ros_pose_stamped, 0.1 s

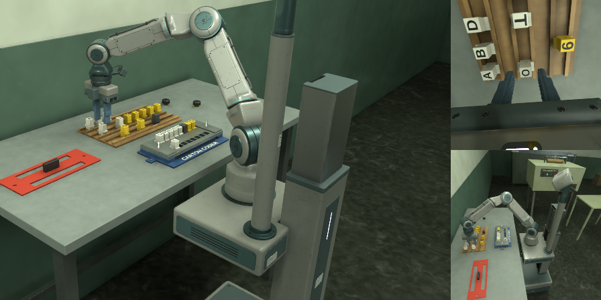R 594 93 69, 0 1 -100, -100 0 0, 36. Base. Camera -621 1141 723, 51 -75 -43, -81 -59 7
pose: {position: {x: 0.5936, y: 0.0931, z: 0.0694}, orientation: {x: -0.709, y: 0.705, z: 0.002, w: 0.002}}
gripper: {position: 0.0357}
base: {forward: 0.0000, left: 0.0000, turn_left: 0.000}

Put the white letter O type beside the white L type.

pose: {position: {x: 0.5940, y: 0.0928, z: 0.0662}, orientation: {x: -0.709, y: 0.705, z: 0.002, w: 0.001}}
base: {forward: 0.0002, left: 0.0000, turn_left: 0.000}
